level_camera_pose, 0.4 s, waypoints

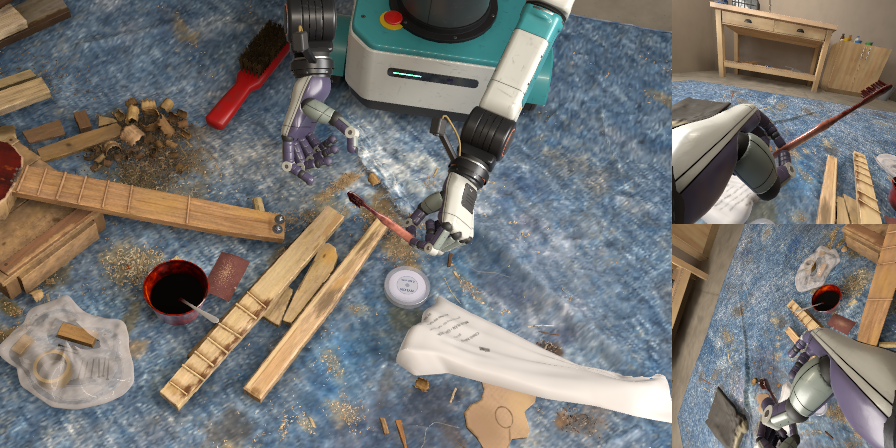R 64 1235 972, 61 27 -74, -67 67 -31, 50, tips 19 9 119, 16 92 111, 4 56 106, -11 41 95, -19 36 80. L 186 1363 916, -72 61 -32, -23 21 95, 0, tips 17 -38 104, 19 -55 103, 7 -32 70, -8 -29 64, -17 -31 56. Camera 1551, 5 82 57, 100 -6 0
R516809493561527426433567469050t500500500i500500500m500500500r500500500l500500500 L547841479428561468477521595000t500500500i500500500m500500500r500500500l500500500

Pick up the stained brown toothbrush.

R516809493561527426433567469093t496455488i505539487m499575498r497586508l485585501 Lt501495497i501507496r500500499l500500501
